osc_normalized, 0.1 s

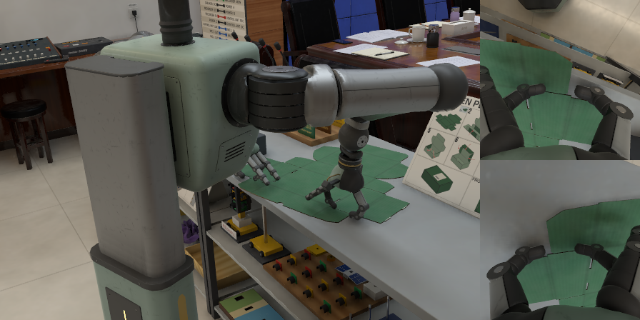R 472 -128 10, 1 14 -99, 8 99 14, 43, tips 0 -31 129, 23 103 129, 0 29 130, -23 103 129. L 502 232 9, -1 -14 -99, 8 99 -14, 42, tips 0 31 129, 23 -103 129, 0 -29 130, -23 -103 129. Base. Camera -689 -826 738, 68 62 -38, 65 -75 -7

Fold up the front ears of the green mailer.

[0.003, 0.003, -0.016, 0.000, 0.000, 0.000, 0.32, 0.000, 0.000, 0.000, 0.000, 0.000, 0.000, 0.000, 0.000, 0.000, 0.000, 0.000, 0.000, 0.001, -0.002, -0.010, 0.000, 0.000, 0.000, 0.33, 0.000, 0.000, 0.000, 0.000, 0.000, 0.000, 0.000, 0.000, 0.000, 0.000, 0.000, 0.000, 0.000, 0.000, 0.000]
